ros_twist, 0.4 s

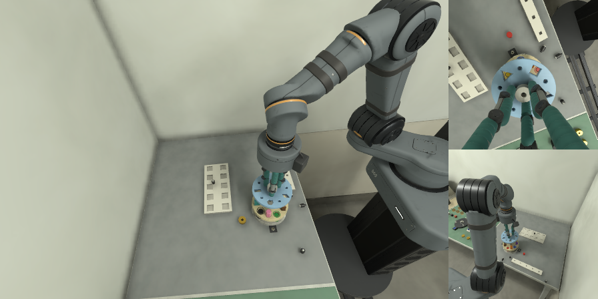R 485 3 153, 0 0 -100, -96 -27 0, 28. Base. Camera 597 338 711, 3 -67 -74, -100 5 -9

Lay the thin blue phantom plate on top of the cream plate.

twist: {linear: {x: 0.000, y: 0.002, z: -0.008}, angular: {x: -0.01, y: 0.01, z: 0.06}}
gripper: {position: 0.018}
cmd_vel: {linear: {x: 0.000, y: 0.000}, angular: {z: 0.000}}
